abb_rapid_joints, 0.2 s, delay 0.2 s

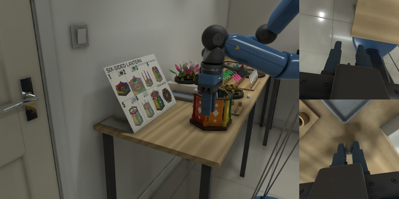R joints 9 25 49 0 -74 -68, 558 -291 37, 0 0 -100, 86 -51 0, 16. L joints 31 -8 119 0 -111 -31, 337 369 191, 0 0 -100, 0 -100 0, 31. Torso joints 832. Base. Camera 126 1092 489, 48 -81 -34, -86 -51 0
T_ROB_R: MoveAbsJ [8.9,25.3,48.7,-0.2,-74.1,-68.5], vmax, fine, tool0;
T_ROB_R: g_MoveTo 16.3;
T_ROB_L: MoveAbsJ [31.0,-7.5,119.3,0.1,-111.4,-31.2], vmax, fine, tool0;
T_ROB_L: g_MoveTo 31.0;
Set_torso [831.7];
Set_base [0.0,0.0,0.0];

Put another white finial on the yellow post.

T_ROB_R: MoveAbsJ [3.9,16.3,74.6,-0.2,-91.1,-63.6], vmax, fine, tool0;
T_ROB_R: g_MoveTo 0.4;
T_ROB_L: MoveAbsJ [31.0,-7.5,119.2,0.1,-111.4,-31.2], vmax, fine, tool0;
Set_base [0.0,-0.1,0.0];
